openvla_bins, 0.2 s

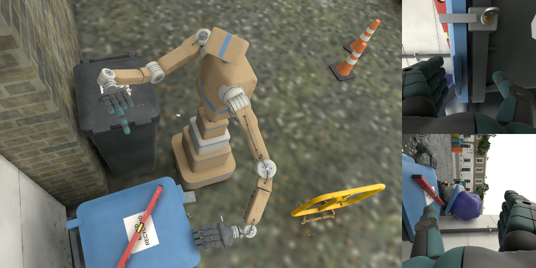R -355 -72 1284, 45 78 -44, 8 -52 -85, 156, tips 0 -96 181, 43 93 184, 14 93 184, -14 93 184, -43 93 184. L -14 536 1414, -97 16 -17, -7 47 88, 117, tips 0 73 181, 43 -70 184, 14 -70 184, -14 -70 184, -43 -70 184. Camera 2499, 11 -48 -87

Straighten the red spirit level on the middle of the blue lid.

128 128 128 128 128 128 255 128 128 128 128 128 128 128 128 128 128 128 128 128 128 128 148 120 135 128 128 128 191 128 128 128 128 128 128 128 128 128 128 128 128 128 128 128
